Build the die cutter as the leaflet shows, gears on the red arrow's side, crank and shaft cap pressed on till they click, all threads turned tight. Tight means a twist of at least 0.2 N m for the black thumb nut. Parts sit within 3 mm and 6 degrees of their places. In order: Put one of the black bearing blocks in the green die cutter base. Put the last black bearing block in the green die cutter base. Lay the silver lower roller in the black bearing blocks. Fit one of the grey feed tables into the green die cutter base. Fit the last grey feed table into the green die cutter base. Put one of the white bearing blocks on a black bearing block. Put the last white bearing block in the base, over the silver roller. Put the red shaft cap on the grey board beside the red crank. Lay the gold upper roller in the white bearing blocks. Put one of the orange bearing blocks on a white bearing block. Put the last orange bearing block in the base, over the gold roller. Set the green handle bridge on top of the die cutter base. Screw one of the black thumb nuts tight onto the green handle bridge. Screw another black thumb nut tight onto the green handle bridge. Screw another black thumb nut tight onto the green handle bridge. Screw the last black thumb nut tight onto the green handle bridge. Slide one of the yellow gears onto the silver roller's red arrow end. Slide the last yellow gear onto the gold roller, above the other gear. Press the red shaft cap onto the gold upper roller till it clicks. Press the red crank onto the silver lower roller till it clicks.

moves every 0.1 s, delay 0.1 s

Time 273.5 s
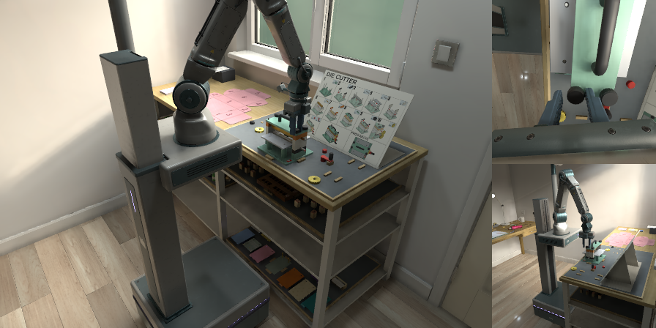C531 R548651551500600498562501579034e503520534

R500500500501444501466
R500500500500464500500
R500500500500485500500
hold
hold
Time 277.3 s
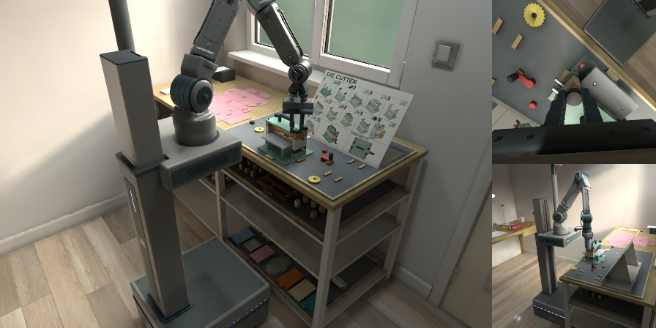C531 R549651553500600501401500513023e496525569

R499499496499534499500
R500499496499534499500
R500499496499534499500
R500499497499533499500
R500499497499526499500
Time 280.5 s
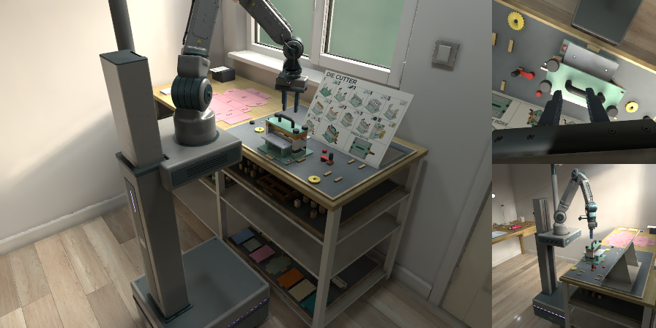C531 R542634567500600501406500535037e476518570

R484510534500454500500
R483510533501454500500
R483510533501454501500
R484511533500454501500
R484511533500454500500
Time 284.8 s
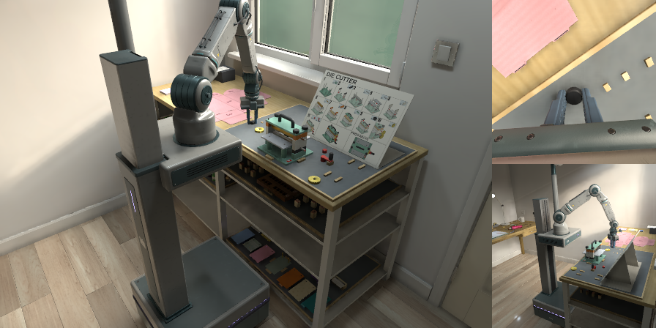C531 R509682643500600500599500512023e491549601

R502479493500492500500
R505473482500480500500
R509475471500468500500
R511475464500459501500
R512474462500455501500
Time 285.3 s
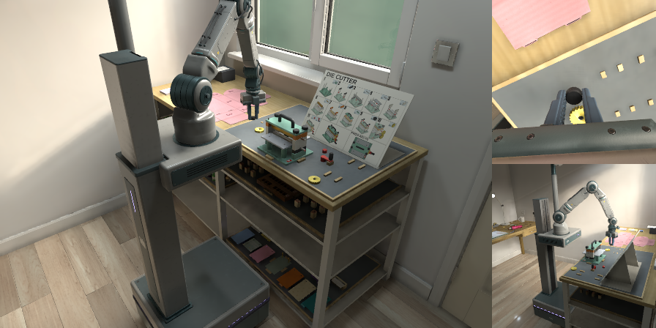C531 R511673637500600501593500537023e493541593

R512474461500454500500
R512475461500454500500e513477459
R512476461500454500500e511479458
R513476461500454500500e510481456
R513476461500454500500e508483454
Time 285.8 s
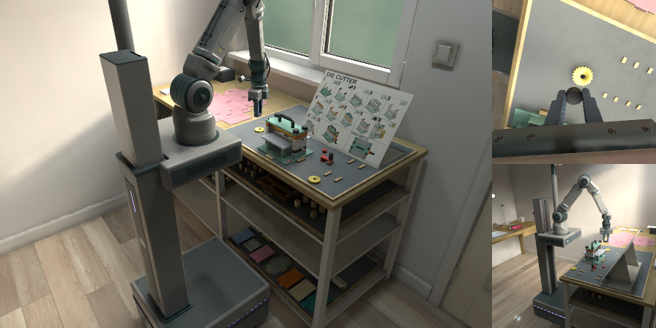C531 R516660617500600501538500593023e501528571

R512476461500454500500e504484453
R512478461499454500500e501486454
R512480461499454500500e498488456
R512483463500456500500e497489459
R512487466500459500500e497492464
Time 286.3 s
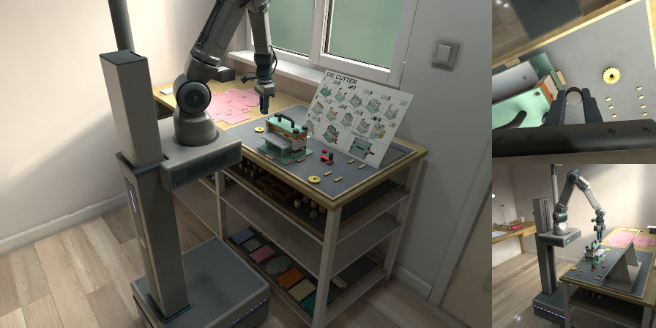C531 R521649596500600499459501591023e501521548

R509495473500469500500
R506503482500479501500
R503505492500489500500
hold
hold
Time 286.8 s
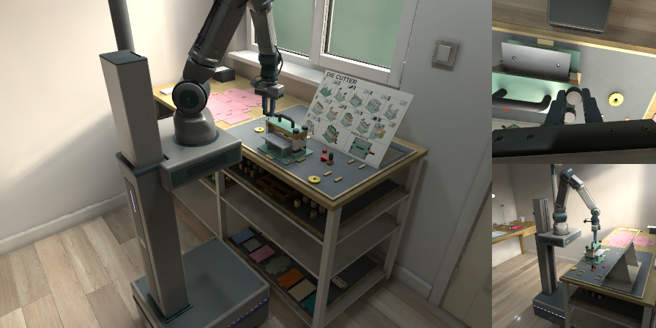C531 R525647584500600500421500562023e501519536

hold
hold
R500501500
R500503500
R500506500
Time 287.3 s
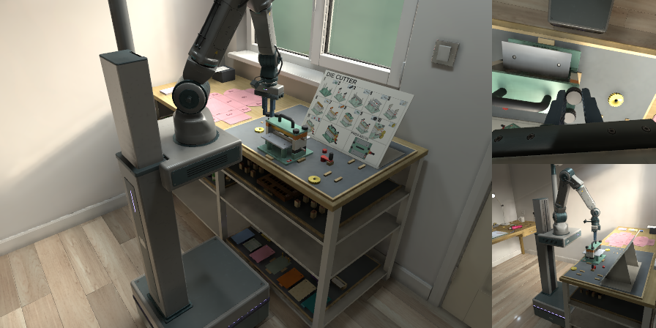C531 R524647584501600499421501562023e501519537

R501507500
R501506500
R500504500
hold
R500500500
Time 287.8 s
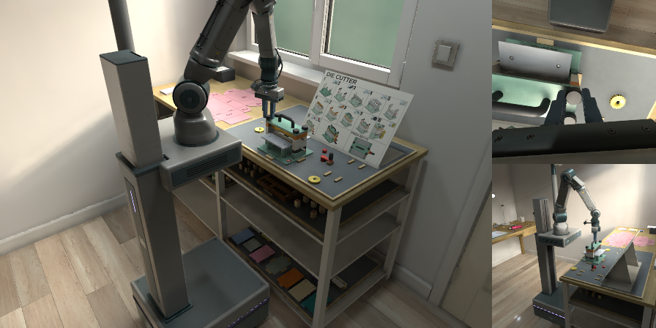C531 R525650584501600499421501562023e504520538

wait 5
R500500500500503500500
R500501500500519500500
R500501500500537500500
R500502500500548500500
R500502500500550500500
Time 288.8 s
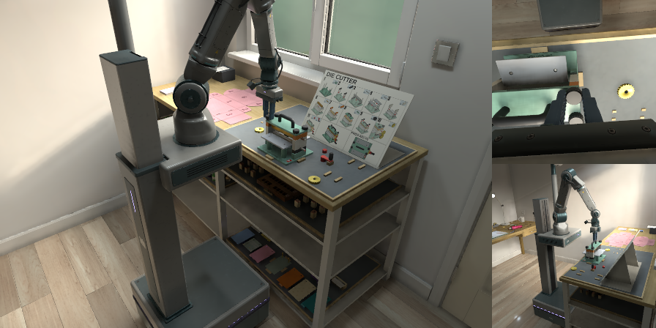C531 R525650584501600500446501584023e502520540

R500502500500550500500
R500502500500550500500
R500502500500550500500
R500501500500550500500
R500502500500550500500
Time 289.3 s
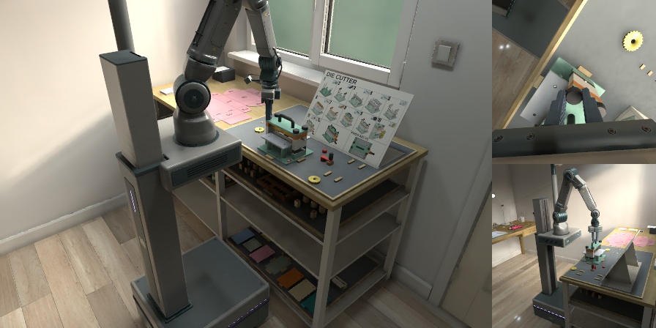C531 R525650584501600500529500596023e497518546

R500502500500550500500
R500501500500550500500
R500501499500550499500
R500502499499550499500
R500502499500550500500
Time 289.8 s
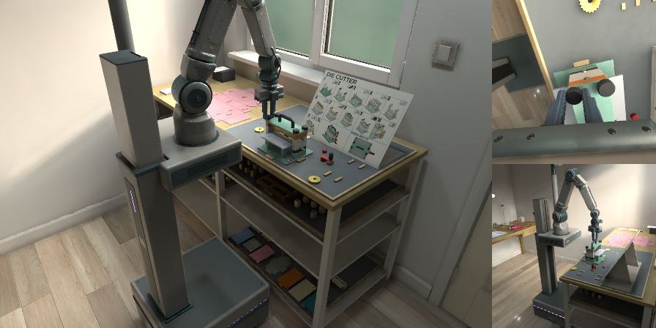C531 R525650584501600500592499540023e493517551

R500502499500550500500
R501501499500550500500
R501501499500549499500
R501502499500549499500
R501502499500550499500
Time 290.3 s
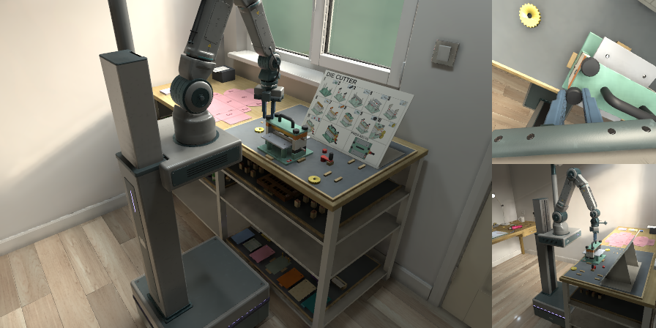C531 R524650584501600500590499457023e489517556

R501501499499550499500
R501501498500550499500
R501501498500550499500
R501502498500550499500
R501502498500550500500
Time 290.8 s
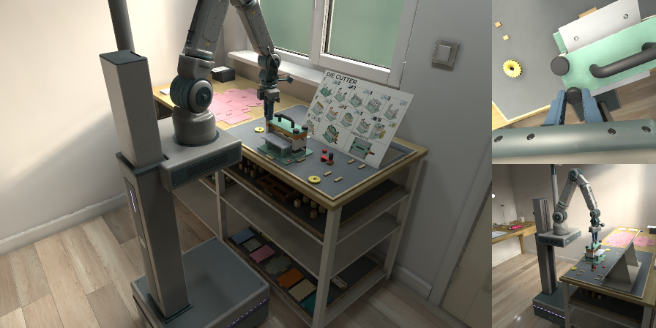C531 R524650585501600500525500403023e485517561

R502502498500550499500
R502502498499550499500
R502501497500549499500
R502502497500549499500
R502501497500550499500
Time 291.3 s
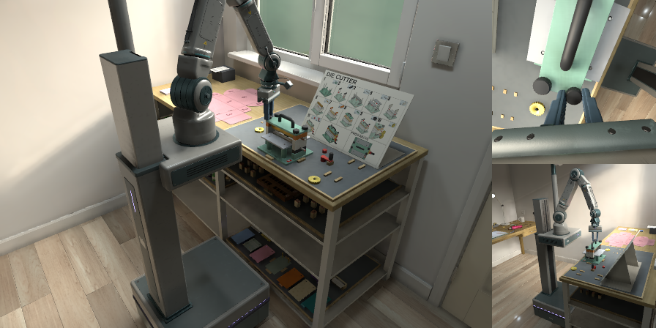C531 R524650585500600500443501418023e481518566

R502501497499550499500
R502502497499550499500
R502502497500550498500
R502501496500550498500
R502501496499550498500
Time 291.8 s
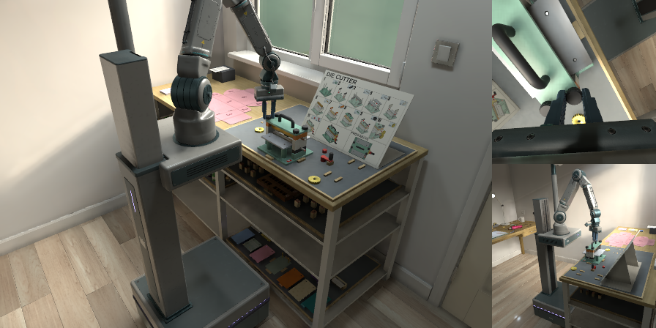C531 R524650585500600500400500490023e477519572

R502501496499550498500
R502502496499550498500
R502502496500550498500
R502502496499550498500
R502502496499550498500
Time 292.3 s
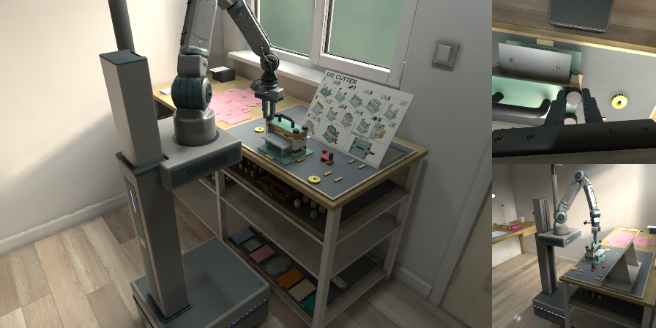C531 R524650585500600501428500570023e471522579

R502501496499550499500
R502501496499544499500
R502501496499527499500
hold
hold
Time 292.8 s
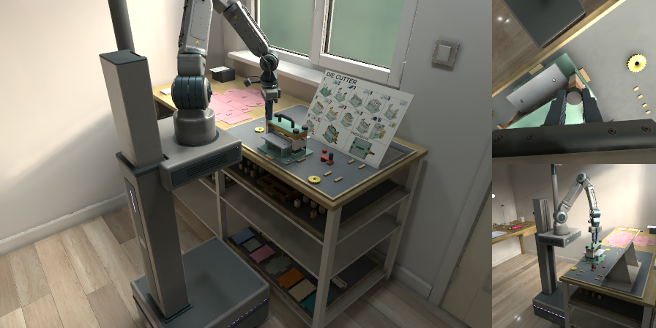C531 R524650585500600501487499599023e466526587

R501500497499475499511
R501501496499450500500
R501501496498437501500
R501501499499436501500
R500500500499436501500
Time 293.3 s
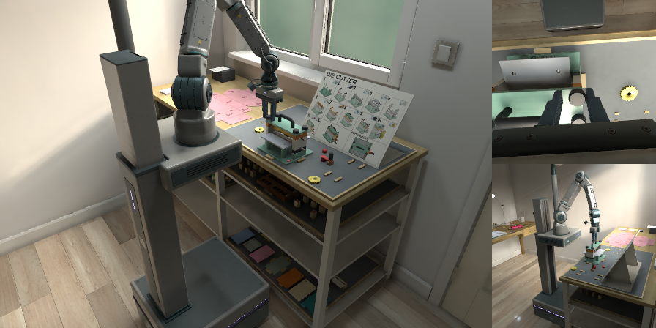C531 R525651584500600500429500571034e470523582

R499499500500436501500
R499499500500437501500
R499500500500437501500
R500500500500437501500
R500500500500436501500
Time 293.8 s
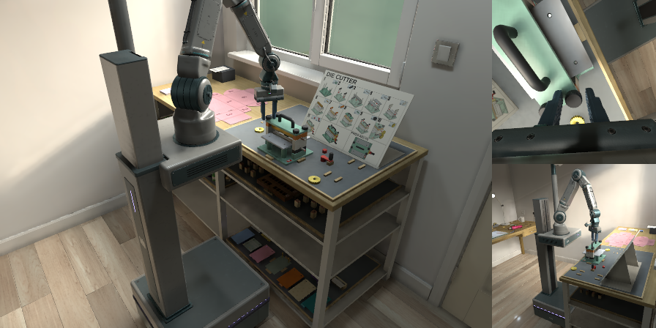C531 R524650584501600500405501468034e477519572

R500500500500436501500
R500500499499437501500
R501500500499437501500
R500500500500437501500
R500500500500437501500
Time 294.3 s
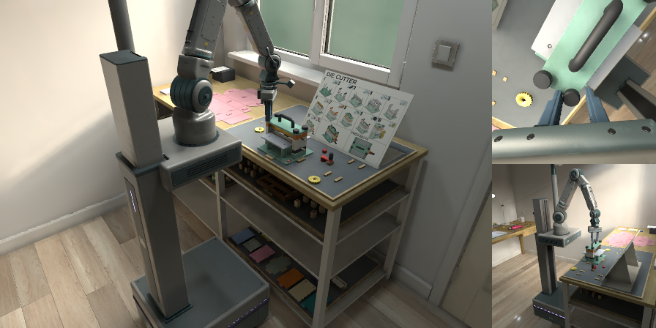C531 R524650584501600500488500401034e483517564

R500500499500437501500
R500500500499437501500
R500500500499437501500
R500500500500436501500
R500500500500436501500e507500490
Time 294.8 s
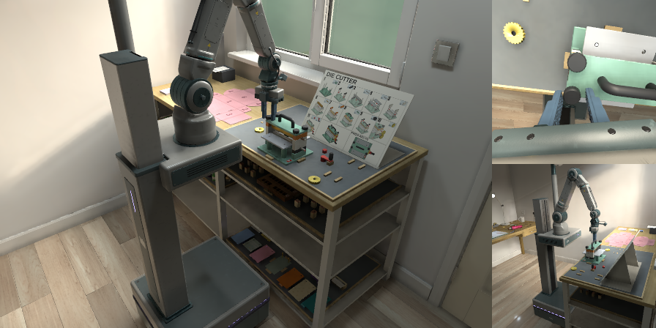C531 R525650584500600499583499445034e488517558

R500500499500437501500
R500499500500437500500
R500499500500437500500
R500500500499437501500
R500500500499437501500
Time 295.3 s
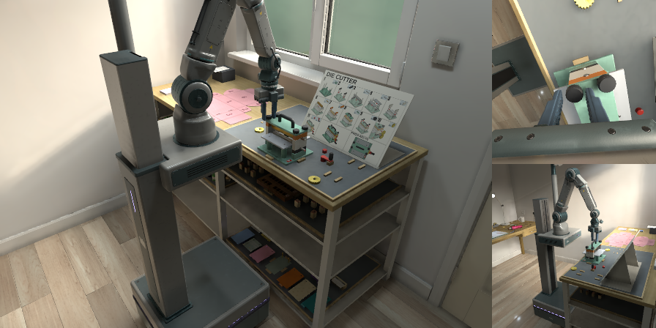C531 R525650583501600499586500550034e492517552

R501500500500436501500
R500500499500436501500
R500500499500437501500
R500500500500437501500
R500500500500437501500
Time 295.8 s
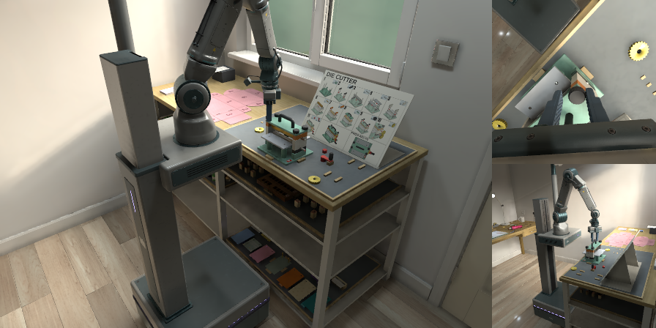C531 R525650583501600498493502600034e497518545

R499500500500436501500
R500500500500440500466
R500500500500461500500
R500500500
hold
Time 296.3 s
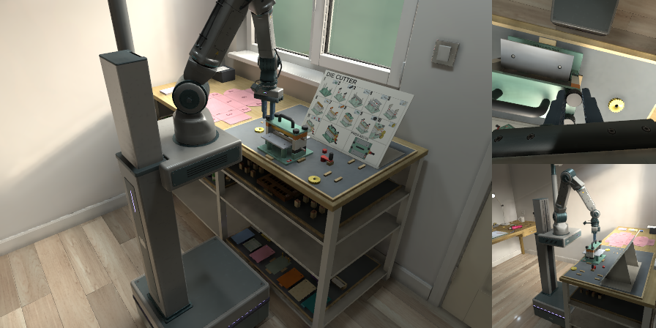C531 R524650583501600498417502556024e503520538

hold
hold
R502500498500526500500
R502500498500550500500
R502500498500564499500
R503500498499566499500
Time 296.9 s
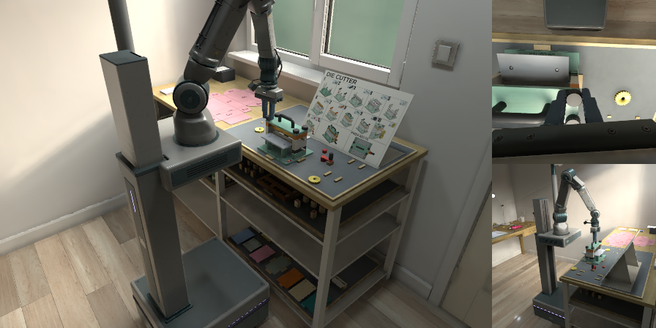C531 R524650583500600499438501578023e502520540

R503500497499566499500
R503500497499566499500
R503500496499566498500
R503500496499566498500
R503500495499566499500
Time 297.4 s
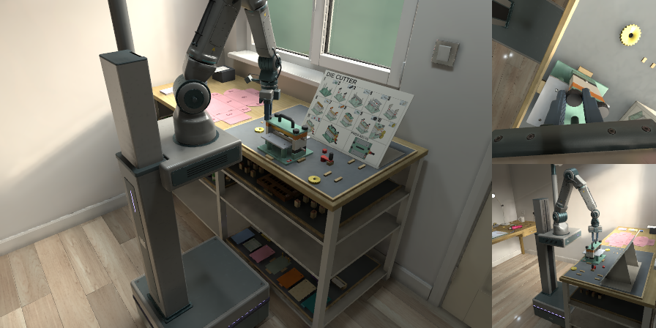C531 R524650584500600500542500591023e496518547

R503500495499566499500
R502500494499566499500
R502500494499566499500
R501500494499566499500
R501500494499566499500
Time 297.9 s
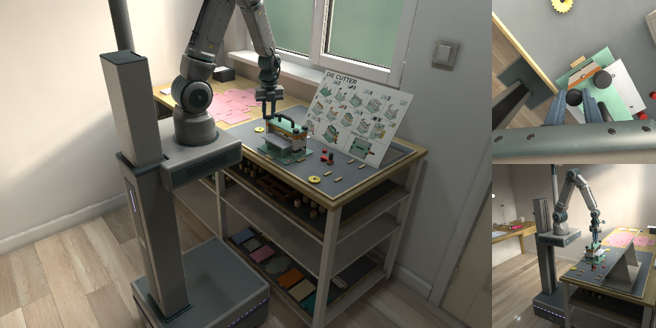C531 R524650585501600500600499502023e491517554

R500500494499566499500
R500500494500566499500
R500500495500566500500
R499500495499566500500
R499500495499566500500
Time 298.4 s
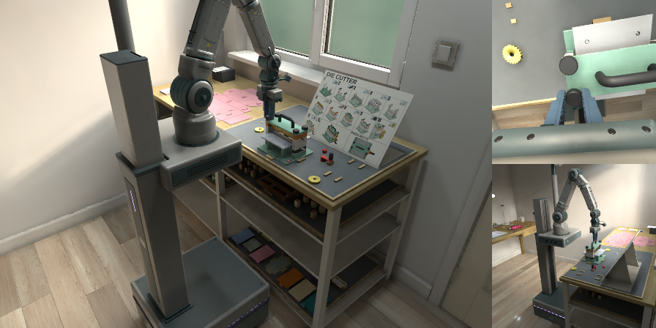C531 R525650585501600501545500411023e486517559

R499500496500566500500
R499500496500566500500
R499500496500566499500
R499500497500566499500
R500500497500566499500
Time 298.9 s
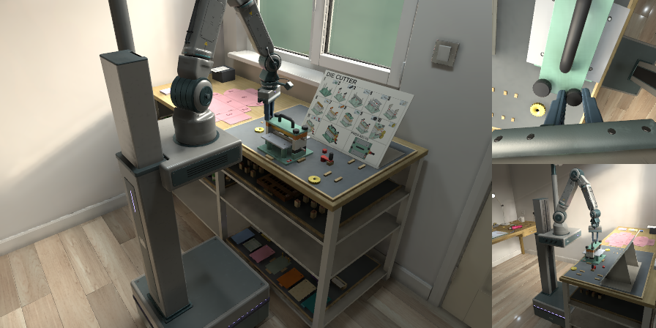C531 R525650584500600500440501420023e481518566

R500500497500565499500
R500500498500565499500
R501500498500566499500
R501500498500566499500
R501500498500566498500
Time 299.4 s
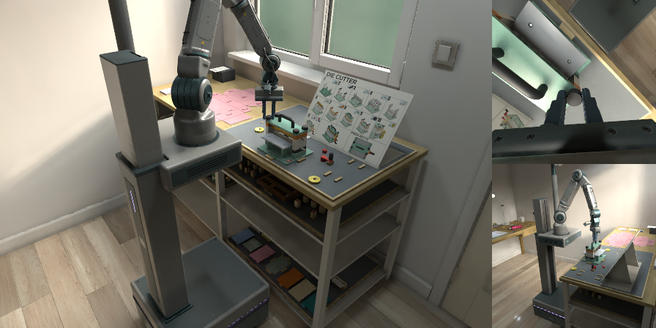C531 R524650584499600501402499519023e475520574

R502500498499566498500
R502500498499566498500
R502500497499562498500
R503500497499541498500e486511519
R503500497499518498500
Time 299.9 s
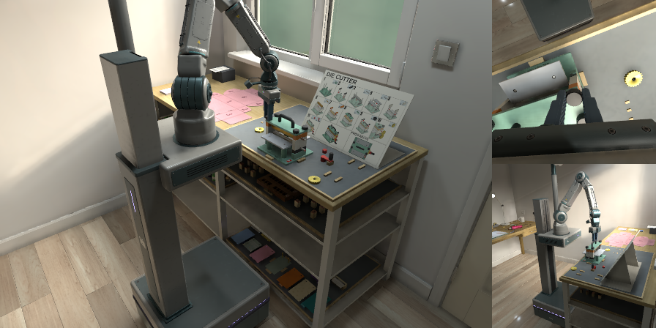C531 R524651585499600501472499596023e468525584

hold
R503500497499502499500
hold
hold
R501500499500500500500
hold
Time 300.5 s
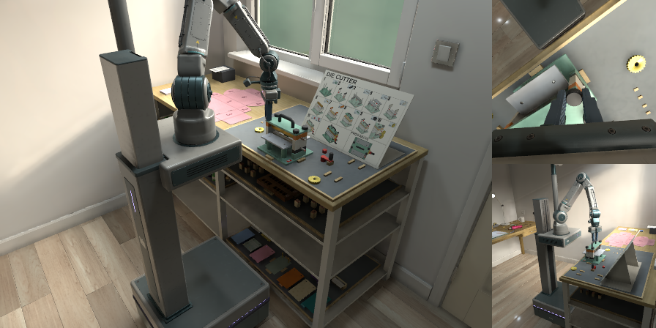C531 R524651585499600501486499599023e466526587

hold
R501500499
R500500500500500500500
hold
hold
hold
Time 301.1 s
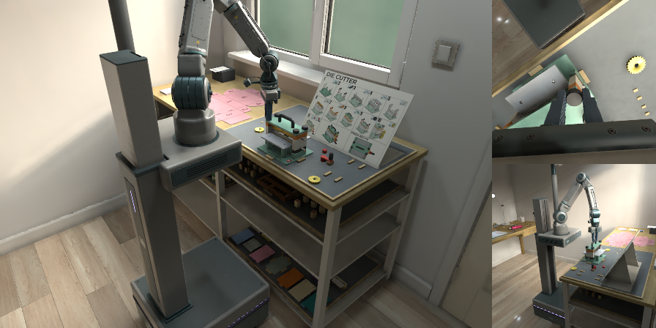C531 R524651585499600501485498599023e466526586

R500500500500500500500
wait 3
R501500498499478499511
R503500497499453499500
R503500497499439500500
R502499499500437501500
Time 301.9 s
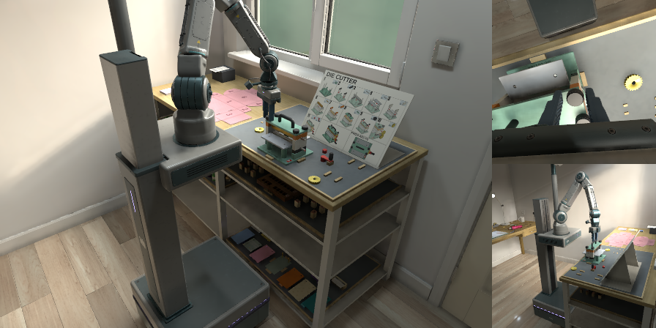C531 R524651584500600500447500585034e468524583

R500499500500436501500
R500499500500436501500
R500500500500437500500
R500500500500437500500
R499500500500437501500
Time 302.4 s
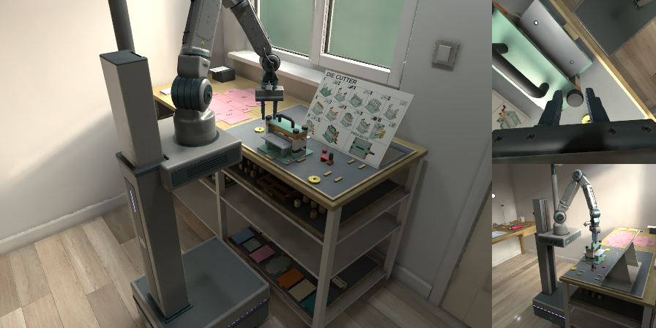C531 R524650584501600500401501489034e476520573

R500500500499436501500
R500500500499436501500
R500500500500437501500
R500500499500437501500
R500500499500436501500
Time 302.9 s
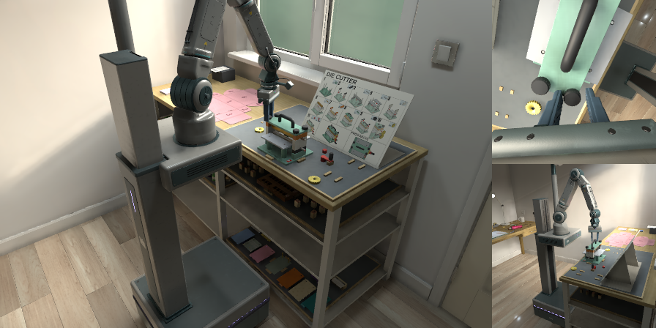C531 R524650584500600500466500406034e482518565

R500500500499436501500
R500500500499437501500
R500500500500437501500
R500500500500437501500
R500500500500437501500
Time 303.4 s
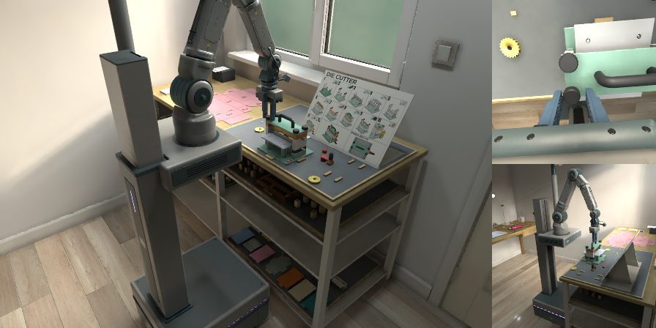C531 R524650583500600500569499428034e487517559

R500500500500436501500
R500500499500436501500e507500491
R500500499500436500500
R499500500499437500500
R500500501499437501500
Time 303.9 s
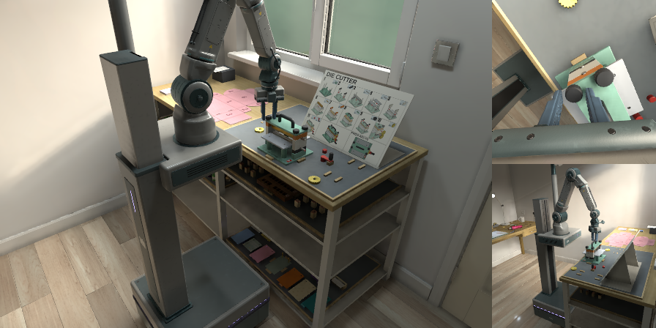C531 R525650583501600499595499531034e491517553

R500500500500436501500
R501500500500436501500
R500500499500437501500
R500500500500437501500
R500500500500437501500
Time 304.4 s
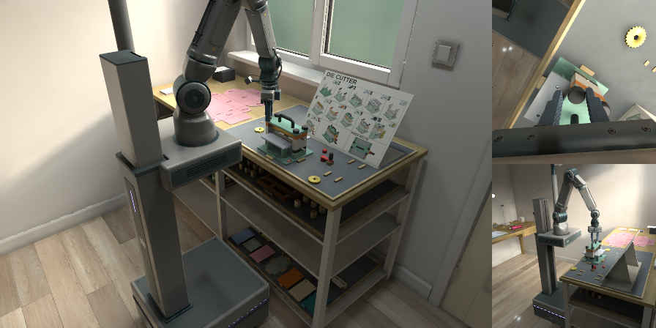C531 R525650583501600498525501597034e497518547

R500500500500444500466
R500500500500486500500
R501500496500532500500
R501500497500559500500
R501500497500565499500
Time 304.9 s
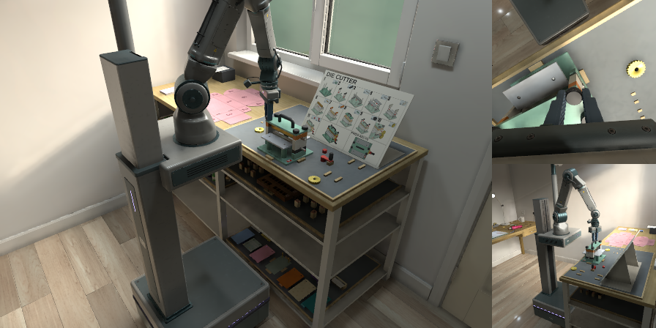C531 R524651584501600499487501599024e499519544

R501500497499566499500
R501500497499566499500
R501500497500566499500
R501500497500566499500
R501500497500566499500
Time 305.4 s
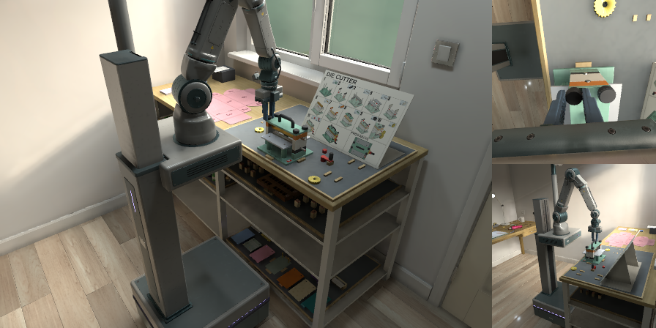C531 R524651584501600499584500555024e494517550

R501500497500566499500
R501500497500566499500
R501500497499566499500
R501500497499566499500
R501500497499566499500
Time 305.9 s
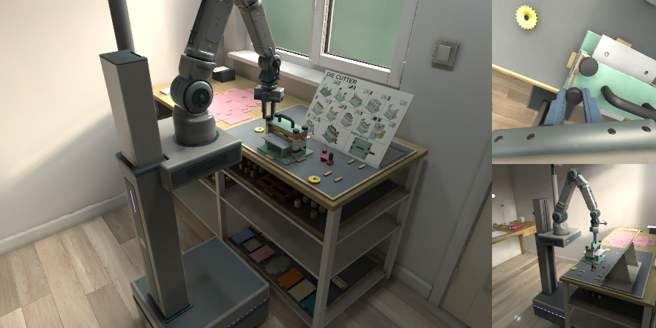C531 R524651584500600500586500449024e489517556

R501500497500566498500
R501500497499566498500
R501500497499566499500
R501500497499566499500
R501500497499566499500
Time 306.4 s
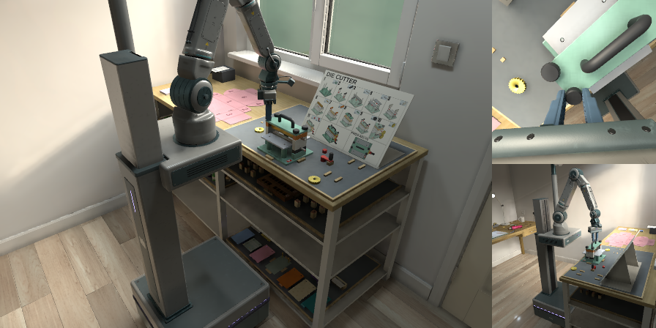C531 R524651584500600500503500400024e484517562

R501500497500566499500
R501500497500566499500
R501500497500566499500
R501500497499566499500
R501500497499566499500
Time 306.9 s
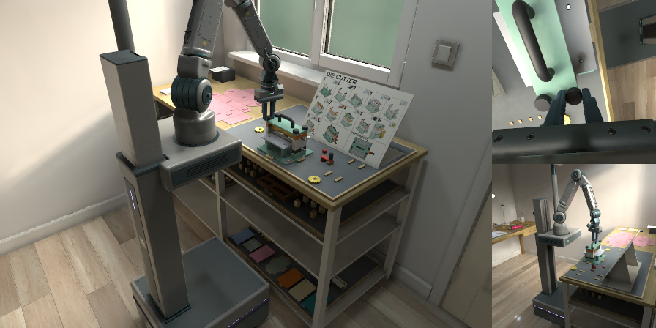C531 R524651585499600501407500464024e479519570

R501500497500566498500
R501500497500566498500
R501500497499566498500
R501500497499566499500
R501500497499566499500
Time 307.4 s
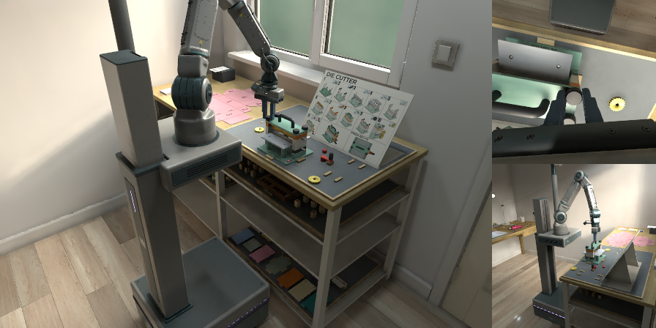C531 R524651585499600501427499568024e472522579

R502500497499562498500
R502500497499541498500
R502500497499518499500
hold
hold
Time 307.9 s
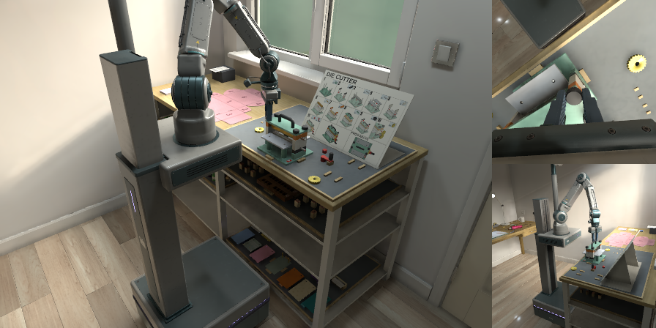C531 R524651585499600501486499599024e466526587

R500500499500500500500
hold
hold
hold
R500500500500500500500
hold
